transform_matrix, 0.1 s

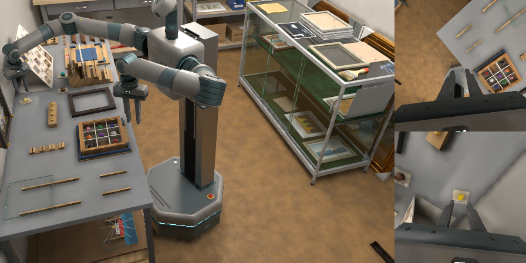R 682 -596 73, 2 -15 -99, 99 11 0, 38. L 436 263 283, 1 0 -100, 64 -77 0, 31. Base. Camera 976 1361 1190, -49 -61 -63, -79 61 2
right matrix: -0.111 0.994 0.020 0.682 0.982 0.113 -0.149 -0.596 -0.151 0.003 -0.989 0.073; gripper: 0.038
left matrix: 0.769 0.640 0.005 0.436 0.640 -0.769 -0.001 0.263 0.003 0.004 -1.000 0.283; gripper: 0.031
base: 0.000 0.000 0.000

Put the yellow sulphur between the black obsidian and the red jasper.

right matrix: -0.111 0.994 0.020 0.682 0.982 0.112 -0.150 -0.594 -0.152 0.003 -0.988 0.074
left matrix: 0.769 0.640 0.005 0.437 0.640 -0.769 -0.002 0.263 0.003 0.005 -1.000 0.283
